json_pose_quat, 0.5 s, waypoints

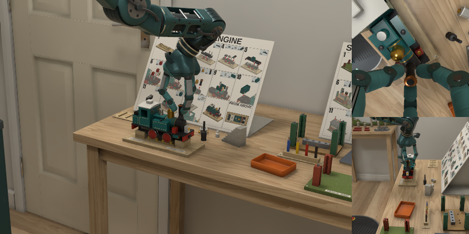R 524 -27 924, 0 0 -100, 60 -80 0, 19, tips 0 -18 152, 15 9 153, -15 9 152. Base. Camera -600 -1058 1433, 69 64 -33, 69 -73 2
{"arm": {"position": [0.524, -0.027, 0.924], "rotation": [0.001, 0.948, 0.317, -0.002], "gripper": 0.019, "thumb": [0.000, -0.018, 0.152], "index": [0.015, 0.009, 0.153], "middle": [-0.015, 0.009, 0.152]}, "base": [0.000, 0.000, 0.000]}

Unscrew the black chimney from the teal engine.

{"arm": {"position": [0.523, -0.026, 0.923], "rotation": [0.000, 0.985, -0.175, -0.002]}}
